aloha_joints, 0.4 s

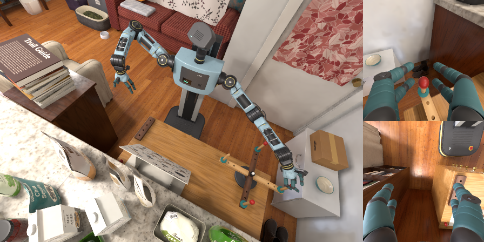R joints 35 119 -30 122 115 -85 -75, 322 -426 932, 0 0 -100, 0 100 0, 112, tips 19 -66 131, 19 66 131, -19 66 131, -19 -66 131. L joints 46 60 -12 52 17 -58 129, 537 788 909, 40 72 -56, 88 -48 0, 37, tips 19 27 131, 19 -26 131, -19 -26 131, -19 26 130. Torso joints 567. Base. Camera 984 130 1831, -53 -9 -84, -35 93 12
[0.807, 1.046, -0.211, 0.909, 0.293, -1.009, 2.257, 0.33, 0.019, 0.027, 0.131, 0.019, -0.026, 0.131, -0.019, -0.026, 0.131, -0.019, 0.026, 0.130, 0.606, 2.081, -0.516, 2.136, 2.002, -1.475, -1.302, 1.00, 0.019, -0.066, 0.131, 0.019, 0.066, 0.131, -0.019, 0.066, 0.131, -0.019, -0.066, 0.131, 0.567, 0.000, 0.000, 0.000]

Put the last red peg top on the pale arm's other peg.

[0.705, 1.140, -0.134, 1.116, 0.358, -1.161, 2.282, 0.30, 0.019, 0.025, 0.131, 0.019, -0.025, 0.132, -0.019, -0.025, 0.131, -0.019, 0.025, 0.131, 0.607, 2.082, -0.517, 2.137, 2.002, -1.475, -1.302, 1.00, 0.019, -0.066, 0.131, 0.019, 0.066, 0.131, -0.019, 0.066, 0.131, -0.019, -0.066, 0.131, 0.567, 0.000, 0.000, 0.000]
